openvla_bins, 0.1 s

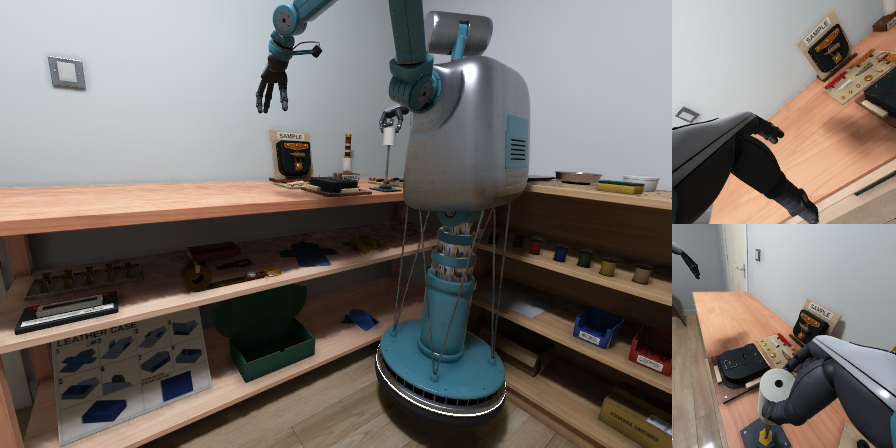R 226 -399 1299, -18 95 -26, -94 -9 32, 29, tips 15 15 124, 15 74 125, 6 45 63. L -179 -335 882, -5 97 24, 67 21 -71, 96, tips 15 12 123, 21 -106 124, 4 -106 125. Base. Camera 996, 5 -97 -24

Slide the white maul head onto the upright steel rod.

129 132 129 128 128 128 38 128 128 128 128 128 128 128 128 128 128 128 128 128 128 128 255 128 128 128 128 128 128 128 128 128 128 128 128
